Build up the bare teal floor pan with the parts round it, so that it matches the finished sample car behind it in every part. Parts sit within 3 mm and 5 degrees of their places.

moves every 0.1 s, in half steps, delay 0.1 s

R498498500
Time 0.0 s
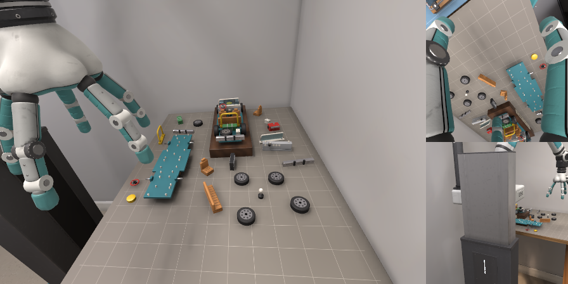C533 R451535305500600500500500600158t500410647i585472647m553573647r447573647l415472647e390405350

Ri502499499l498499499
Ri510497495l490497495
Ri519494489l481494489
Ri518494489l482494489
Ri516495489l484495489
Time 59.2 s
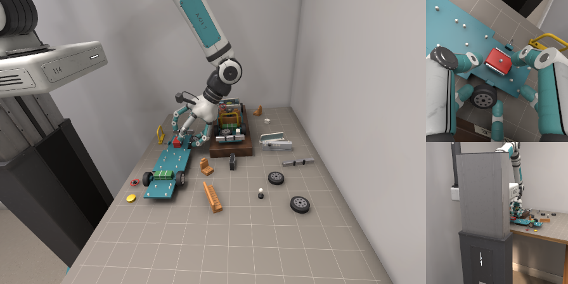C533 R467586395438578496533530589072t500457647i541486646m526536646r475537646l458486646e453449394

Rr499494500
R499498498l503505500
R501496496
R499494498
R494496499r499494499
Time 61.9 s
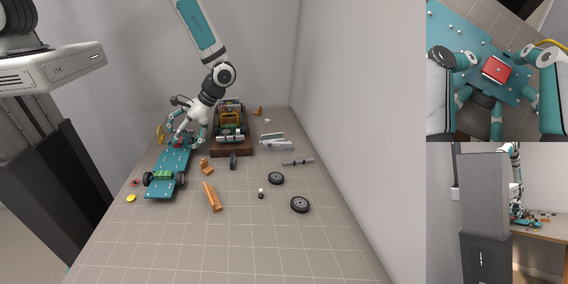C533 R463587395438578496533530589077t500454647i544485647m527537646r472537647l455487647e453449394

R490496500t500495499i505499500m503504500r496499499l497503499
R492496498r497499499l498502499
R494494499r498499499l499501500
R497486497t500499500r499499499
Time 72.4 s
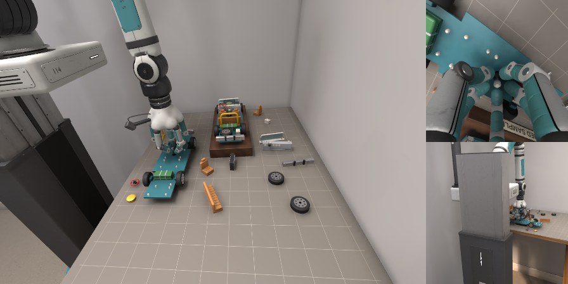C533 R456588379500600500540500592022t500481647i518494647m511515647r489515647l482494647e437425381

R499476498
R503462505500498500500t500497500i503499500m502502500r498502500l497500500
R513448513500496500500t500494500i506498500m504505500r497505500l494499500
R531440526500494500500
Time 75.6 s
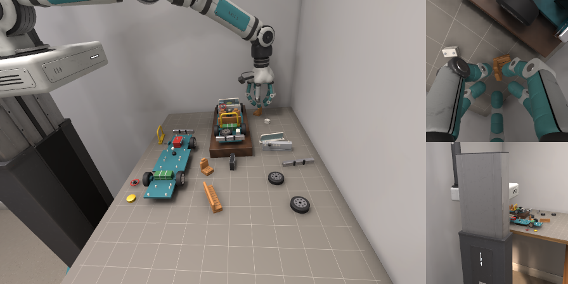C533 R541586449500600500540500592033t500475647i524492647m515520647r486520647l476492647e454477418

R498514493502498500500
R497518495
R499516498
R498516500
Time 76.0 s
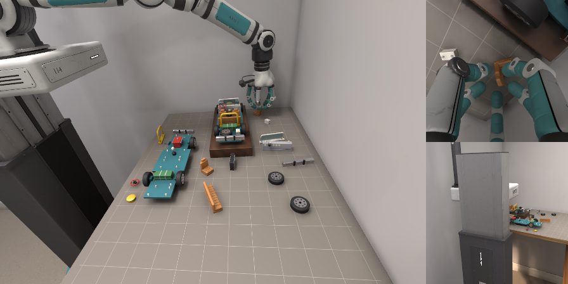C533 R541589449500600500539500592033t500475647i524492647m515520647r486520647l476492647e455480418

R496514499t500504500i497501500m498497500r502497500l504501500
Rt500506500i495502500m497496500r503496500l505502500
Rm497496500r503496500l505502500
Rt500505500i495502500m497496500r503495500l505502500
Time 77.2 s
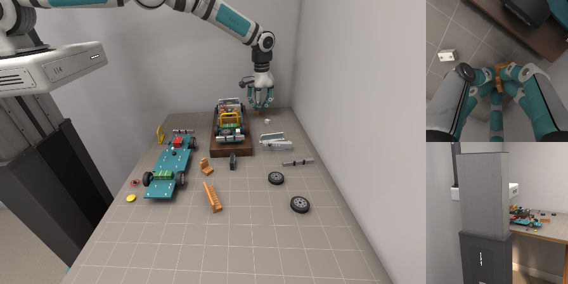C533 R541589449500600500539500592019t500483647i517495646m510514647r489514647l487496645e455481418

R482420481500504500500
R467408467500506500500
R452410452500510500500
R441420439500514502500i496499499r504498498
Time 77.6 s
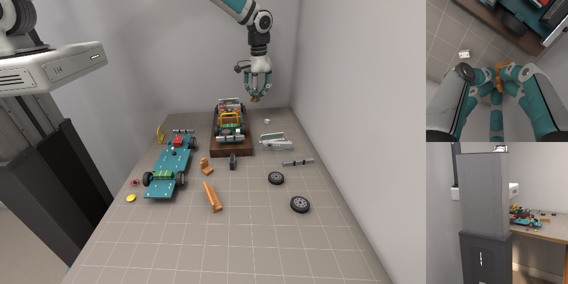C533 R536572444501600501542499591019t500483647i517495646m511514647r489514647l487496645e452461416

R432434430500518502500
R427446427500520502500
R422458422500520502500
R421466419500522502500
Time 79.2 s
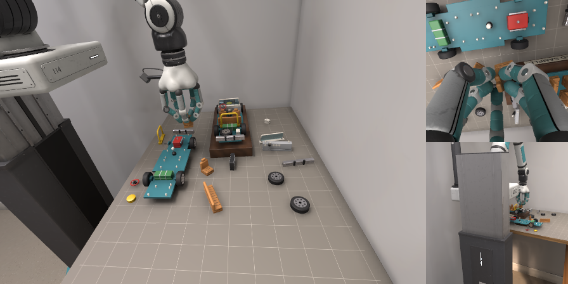C533 R470563377501600501594499535019t500482647i517494647m511514646r489514647l487496645e421410383

R453566454498522501500
R470566470498512500500
R483556484498506500500
R491542494
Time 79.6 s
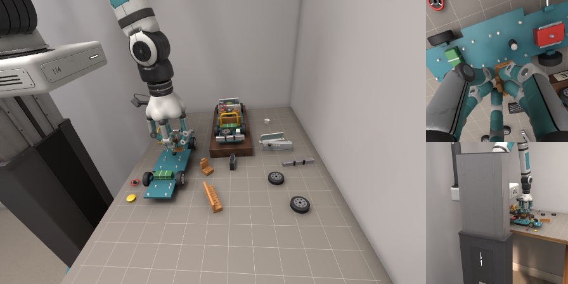C533 R461577368500600500598500522019t500482647i517494647m511514646r489514647l487496645e429417376

R496526499
R498510500
hold
hold
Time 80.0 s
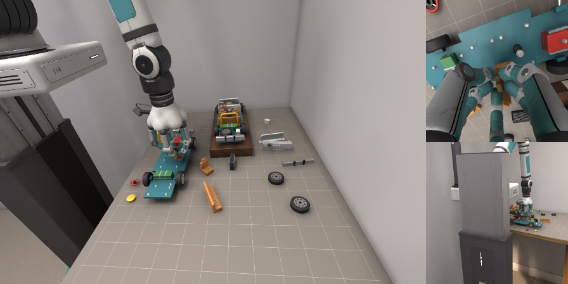C533 R461582368500600500598500521019t500482647i517494647m511514646r489514647l487496645e433422374

hold
R498500500
R498504501502498500500
R498506501
R496508499500498500500i496500497m497498499
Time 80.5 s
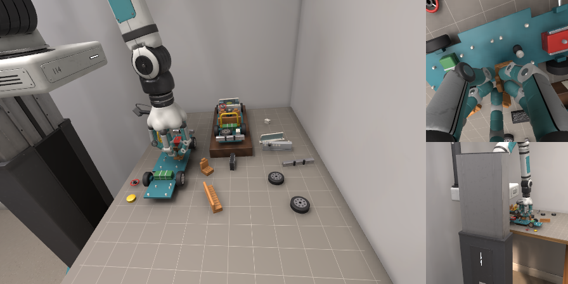C533 R461583368500600500598500522019t500482647i517494647m511514646r489514647l487496645e434422374

R498510500
R498510500
hold
hold
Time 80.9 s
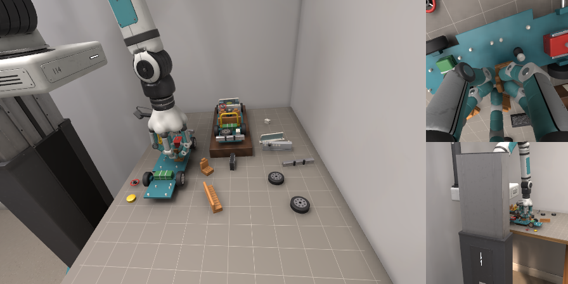C533 R461585368500600500597500523019t500483647i517494646m510514646r489514646l487496645e435424374

hold
R498500500
Ri497500499m498499499r503499499
Rt500501500i499500500m499500500r501500500
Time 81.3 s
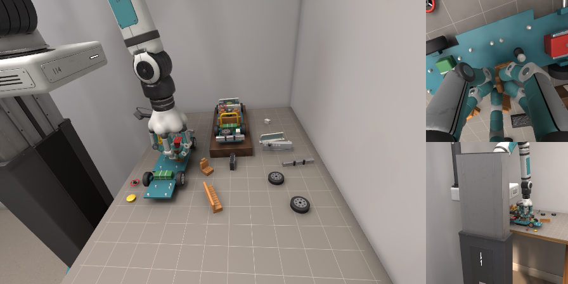C533 R461585368500600500597500523019t500483646i517495646m510514646r489514646l487496645e435424374

Rt500499500i501500500m500501500r500501500
Rl499500500
Rt500498500i501499500m501501500r499501500l498499500
Ri501499500
Rt500497500i503498500m502503500r498503500l496499500
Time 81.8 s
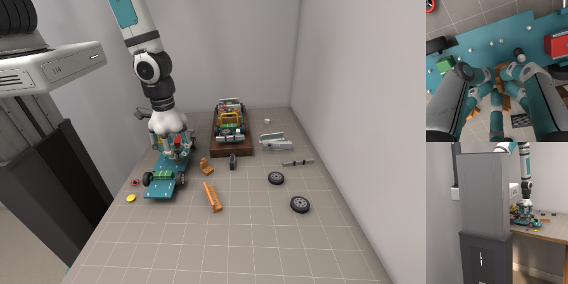C533 R461585368500600500597500523022t500481647i518495646m511515647r488515647l486496645e435424374

Rt500497500i503498500
Rt500497500l496499501
Rl496499501
Rr500501500l496499502
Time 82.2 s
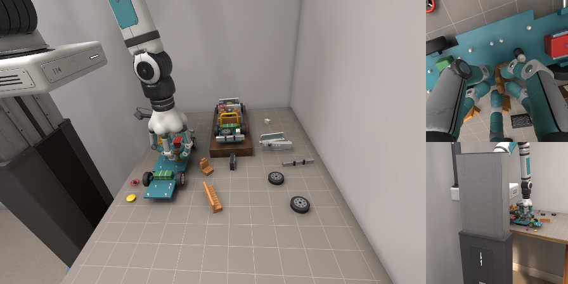C533 R461585368500600500597500523028t500478647i521493646m513518647r486518647l483495645e435424374

R500496498l497499501
R500492498l498499501
R500482498i500500501
R498472500500498498500t500498500i502500501m501502500r499502500l497499501
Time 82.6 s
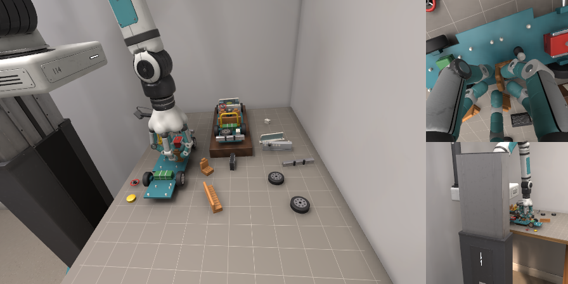C533 R461584368500600500597500523029t500477647i522493646m513518647r486518647l479493646e435424374

R499468506502490500500t500495500i505499500m503504500r497504500l494498500
R497470514501480502500t500492500i508498500m505507500r495507500l491497500
R500478518503470505500t500490500i510497500m506509500r494509500l490497500
R500486518502462507500t500489500i511496500m507510500r493510500l489496500
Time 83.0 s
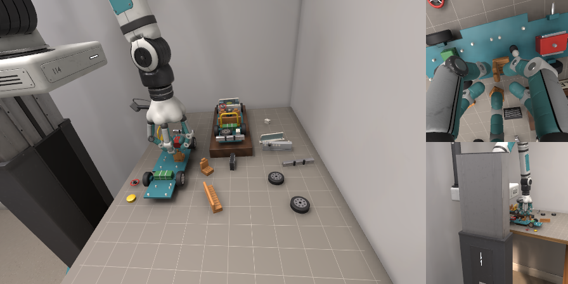C533 R461578370499600501594501533041t500471647i527492646m516523646r483523647l473491646e431419375

R500492518505458505500t500488500i511496500m507510500r493510500l489496500
R498492518505458505500t500488500i512496500m507510500r493510500l488496500
R498492518505460505500t500489500i512496500m507510500r493510500l488496500
R500494518507460506500t500489500i512496500m507510500r493510500l488496500
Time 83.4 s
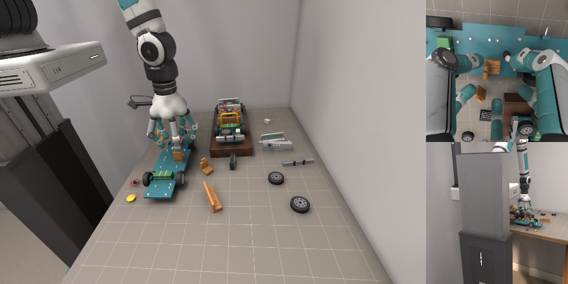C533 R461576374494600503580503561069t500457647i540487647m525534647r475534647l460487647e430418378

R500496518507458504500t500489500i511496500m507509500r493509500l489496500
R500496516507458504500t500489500i511496500m507509500r493509500l489497500
R498496516509460504500t500489500i511496500m507510500r493510500l489497500
R498496518509460504500t500489500i512496500m507510500r493510500l488496500
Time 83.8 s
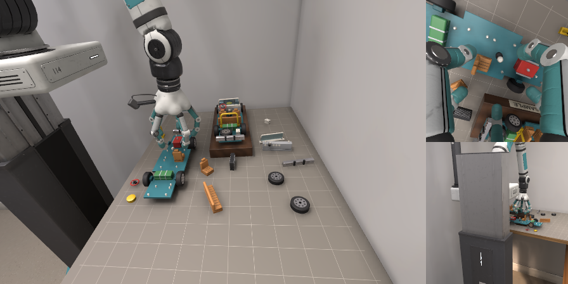C533 R461576378489599505557502582096t500443647i553482647m533545647r467545647l447483647e431419380

R500496518509460504500t500489500i512497500m507510500r493510500l488496500
R500498516510460502500t500489500i511497500m507509500r493509500l489496500
R498498516512460503500
R498498516512460503500
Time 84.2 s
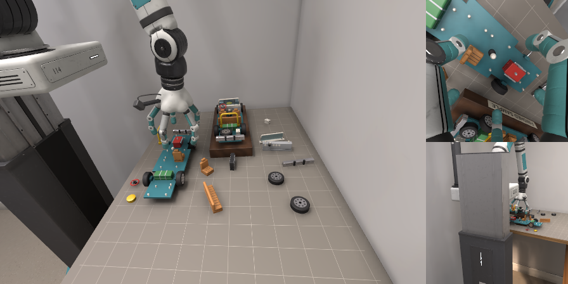C533 R461575383484598508529497596124t500430647i567478647m541557647r459557647l433478647e432419381

R500498516512460503500
R500498518512460503500
R500498518514460501500
R498498516514462501500
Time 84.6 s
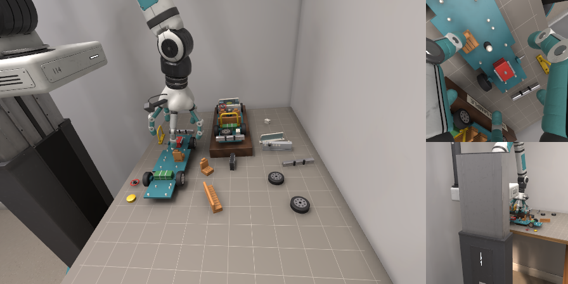C533 R461575387479597511499488599129t500427647i569478647m543559647r457559647l431477647e434421383

R498500516514462501500
R498500516515460499500
R500500516515462499500
R498500518516462500500
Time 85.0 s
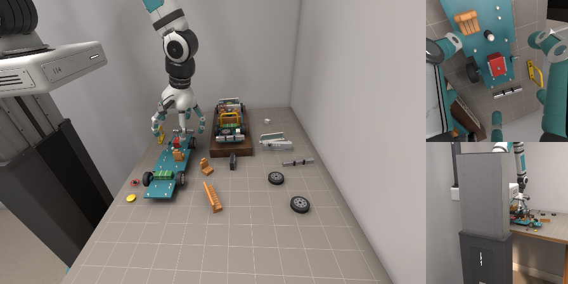C533 R461575391474596515470478593129t500427647i569478647m543559647r457559647l431477647e435422384

R498500518516462500500
R500500516516462500500
R500500516517462498500
R498502518517462498500
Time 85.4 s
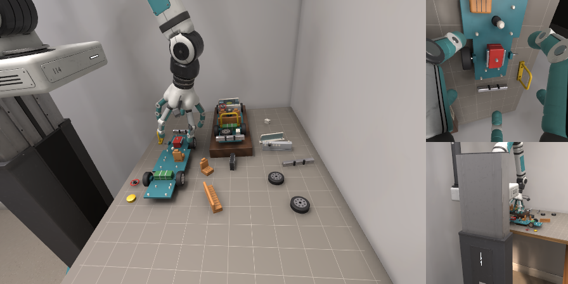C533 R461575395469594518445467577129t500427647i569478647m543559647r457559647l431477647e437424385

R498502518517464498500
R500504516517466498500
R499504514515472499500
R499506512513478499500
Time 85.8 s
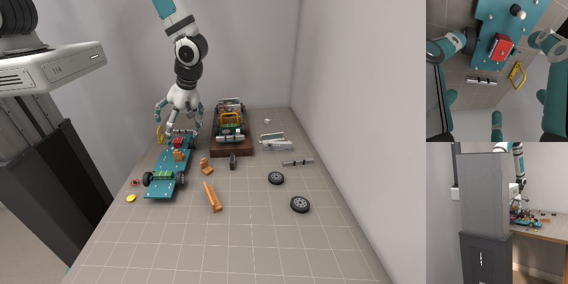C533 R461576399465592521427460555129t500427647i569478647m543559647r457559647l431477647e439426387

R500510510508486500500
R497514505502492499500
R498520501
R498522500500500500500
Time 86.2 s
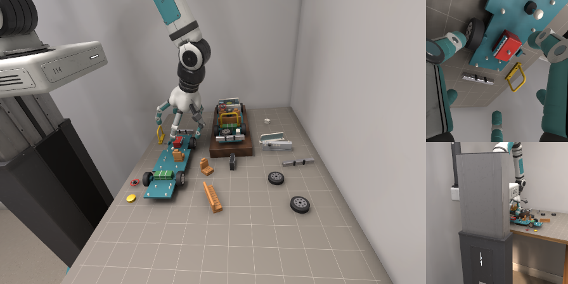C533 R461579401464591521421458546129t500427647i569478647m543559647r457559647l431477647e441429388

R499524498
R499522498
R494512499
R490502500
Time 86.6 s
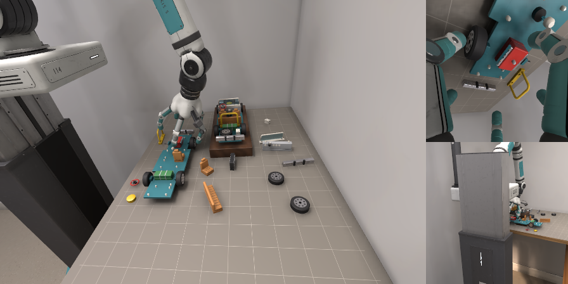C533 R461584401463591521422458546129t500427647i569478647m543559647r457559647l431477647e444433388

R490498500
R492498498
hold
R496500499
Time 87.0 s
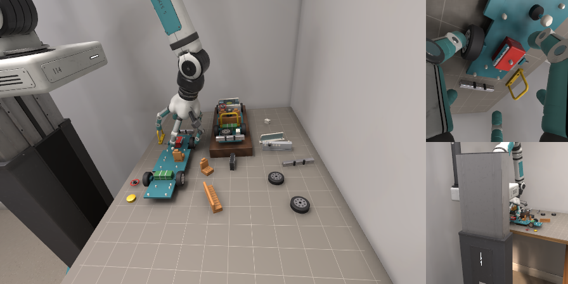C533 R460584401464591521422458546129t500427647i569478647m543559647r457559647l431477647e444433388

hold
R496498499
R500496498
R505494497
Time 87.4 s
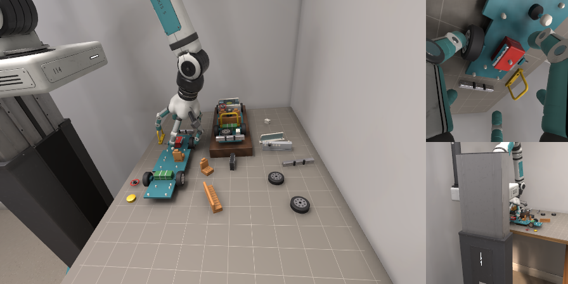C533 R459584401464591521422458546129t500427647i569478647m543559647r457559647l431477647e444433388

R505490497
R500484498
R498480500
R498480500
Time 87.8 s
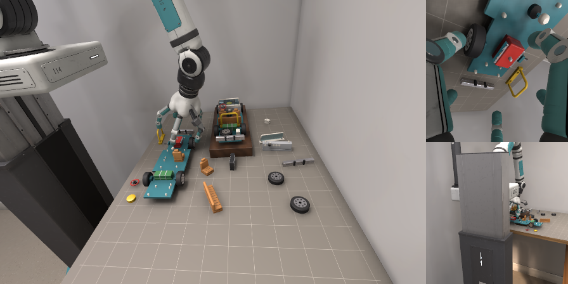C533 R460582401464591521422458546129t500427647i569478647m543559647r457559647l431477647e443432388

R499480498
R500482498
R498488500
hold
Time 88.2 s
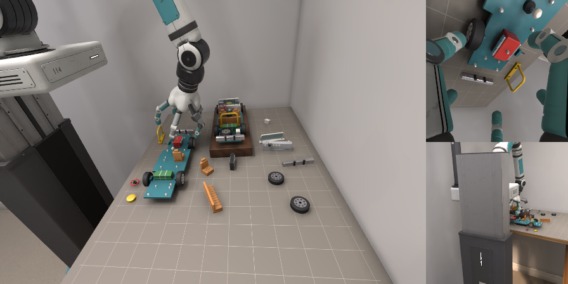C533 R461578401464591521422458546129t500427647i569478647m543559647r457559647l431477647e441429388

hold
hold
R513492487500504498500
R528488476501506496500t500503500i499500500m499499500r501500500l501501500
R544488463499508494500t500506500i496501500m497496500r503497500l504502500
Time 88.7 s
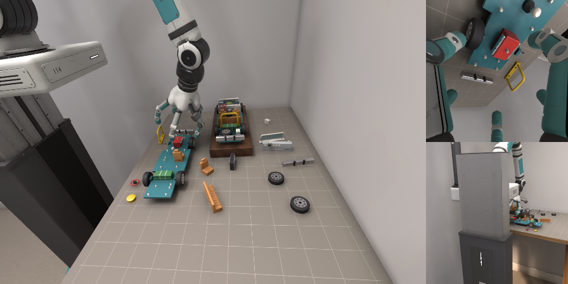C533 R462578401464591522422458547129t500427647i569478647m543559647r457559647l431477647e441429387

R557490452496510493500t500510500i492502500m495493500r505494500l508503500
R569490442492510490500t500510500i490503500m494492500r506492500l510503500
R579494437491510487500i489504500m494491500r506491500l511503500
R582496433491510487500t500505500i489504500m493491500r506491500l511503500
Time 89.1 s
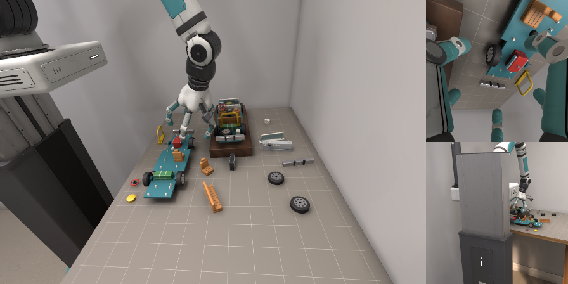C533 R474576391471593521423464553114t500437647i562480647m538553647r461554647l438480647e441429382

R582498433489510487500t500504500i489504500m493490500r506491500l511504500
R582500433489508487500t500505500i489503500m493490500r507491500l511504500
R583504436489508487500t500506500i489503500m493490500r507490500l511504500
R583508436489508487500t500508500i489504500m493491500r507490500l512504500
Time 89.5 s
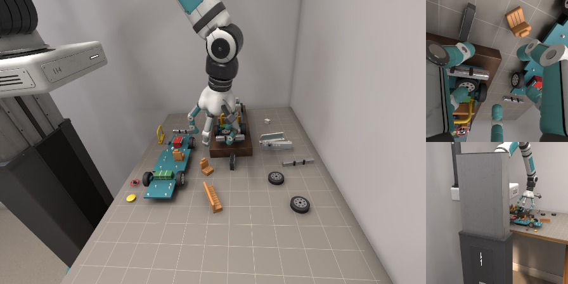C533 R493576376481597516425475561092t500443647i550484647m530542647r469543647l450484647e444434376

R581510435487508487500t500509500i488504500m493491500r507490500l512504500
R581514435487508485500t500511500i493502500m497496500r507491500l505502500
R581518437487506485500t500511500i495502500m497495500r504495500l505501500
R576526438489506487500t500511500i496501500m498496500r503496500l504501500
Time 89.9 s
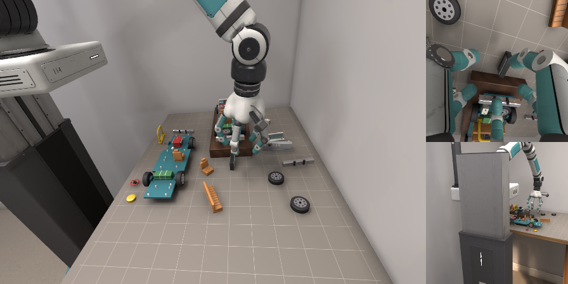C533 R512578362491599508427488567068t500453647i537488647m523532647r477532647l463488647e448443372

R571534443490506489500t500502499i495502499m497496499r503496499l506502499
R558542456492506490500t500502499i494502498m496495498r503495498l506502498
R540544469494504492500t500503500i499500500m499500500r500500499l501500500
R521542482t500504499i498501499m498498499r501498499l502501499
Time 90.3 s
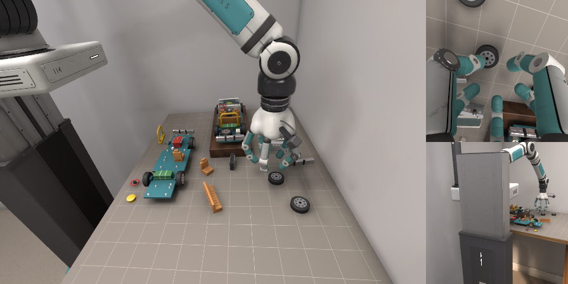C533 R528586350498600502429498571055t500461646i532490646m520527646r481527646l468490646e453457368

R508536494i498501500l502501500
R500520498t500501501i502499501m501501501r499502501l498499501
Rt500501500i499500500m499499500r501499500l501500500
hold
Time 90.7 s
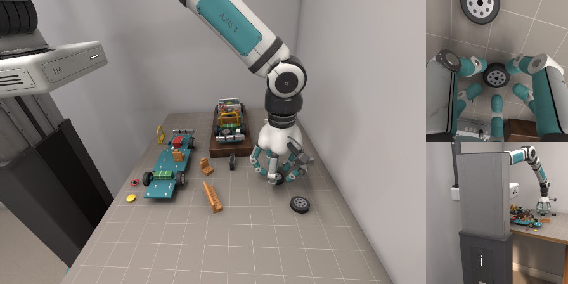C533 R531593347500600500430500571050t500465646i531490646m519526646r481526646l470490646e455465367

Rt500501500i502499500m501501500r499502500l498499500
Rt500500501
Rm502502501
hold
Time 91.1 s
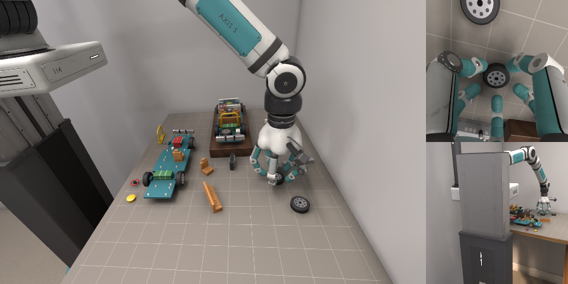C533 R531593347500600500430500571051t500466646i532489646m519527646r480527646l468489646e455465367

R498498501
hold
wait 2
R500504500
R500512500
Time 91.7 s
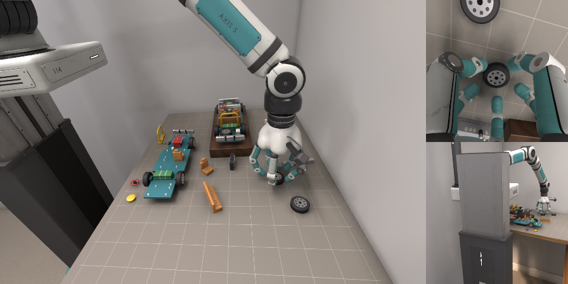C533 R531593347500600500430500571053t500465647i533489646m520528647r480528646l467489646e455465367

R498516500
R498516500
R498512500
hold
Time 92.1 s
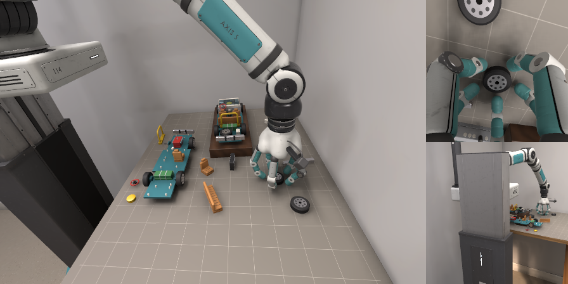C533 R531597347500600500430500571053t500465647i533489646m520528647r480528646l467489646e456468367

hold
Rt500502500i499501501m499498500r500499501l501501501
Rt500506500i496502501m497496500r502497501l504502501
Ri495502500m497496500l504502500
Rt500506500i494502500m497496500r503495500l506502500
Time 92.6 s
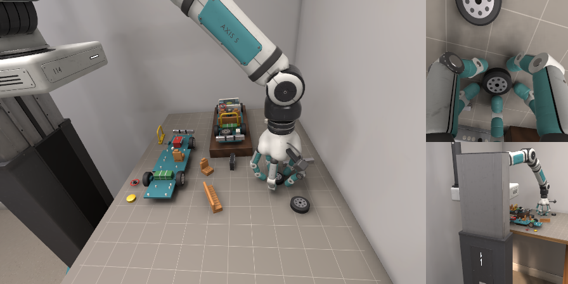C533 R531598347500600500430500571051t500468647i532490647m520527647r480528647l468490647e456468367

Rt500501499i498501499m499499499r501498499l502501499
Rt500504499i493502498m496495498r504494498l507502498
Rt500502500i498500500m499499500r501498500l502500500
Rt500503500i497501500m498497500r503497500l503501500
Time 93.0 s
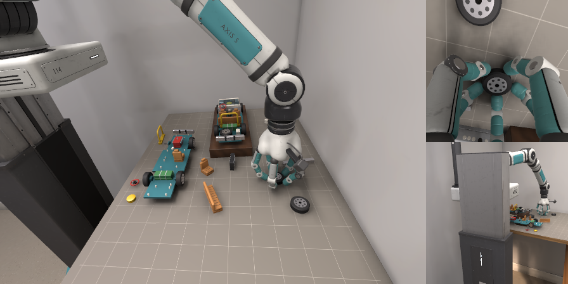C533 R531597347500600500430500571040t500473646i526492646m516523646r483523646l474492646e456468367

Rt500502499i497501499m498497499r502498499l503501499
Ri495502498m497496498r503496498l505501498
R498496501
R498490500t500503499i496501498r502497498l504501498
R496482499m498497498
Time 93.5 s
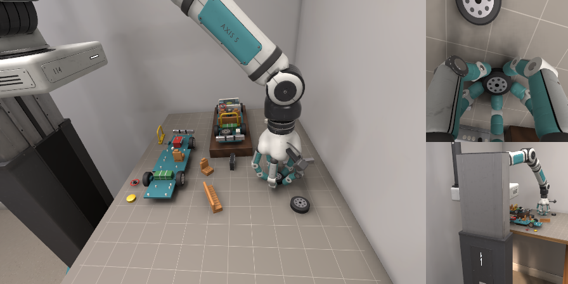C533 R531597347500600500430500571039t500473646i526492647m516522646r484522646l474491646e456468367

R480484499
R465490502
R467496500
R478502499
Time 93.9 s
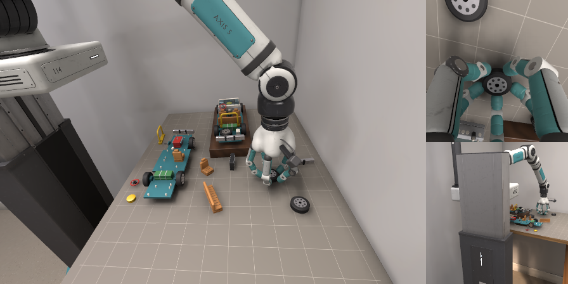C533 R526595347500600500430500571038t500473646i526492646m516522646r484522646l474492646e454463366

R490508500
R496510501
R498510501
R498506500
